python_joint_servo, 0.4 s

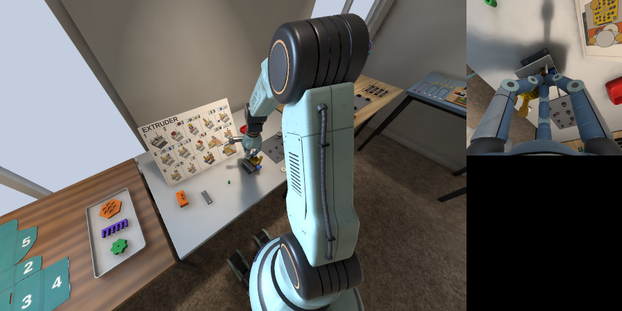R joints 25 20 114 7 36 26, 380 -185 865, 1 0 -100, 55 -84 0, 3, tips 0 -10 146, 8 4 146, -8 4 146. Torso joints 221. Base. Head -36 51. Camera 37 165 1463, 51 -37 -78, -59 -81 0
arm.servo_j([0.435, 0.355, 1.991, 0.131, 0.635, 0.460])
arm.gripper.move(0.003)
arm.move_thumb(0.000, -0.010, 0.146)
arm.move_index(0.008, 0.004, 0.146)
arm.move_middle(-0.008, 0.004, 0.146)
torso.move(0.221)
base.move(0.000, 0.000, 0.000)
head.move(-0.630, 0.891)

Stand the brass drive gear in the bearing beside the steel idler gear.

arm.servo_j([0.434, 0.359, 1.996, 0.132, 0.627, 0.459])
arm.gripper.move(0.000)
arm.move_thumb(0.000, -0.004, 0.143)
arm.move_index(-0.001, -0.002, 0.140)
arm.move_middle(0.000, -0.001, 0.141)
head.move(-0.628, 0.891)
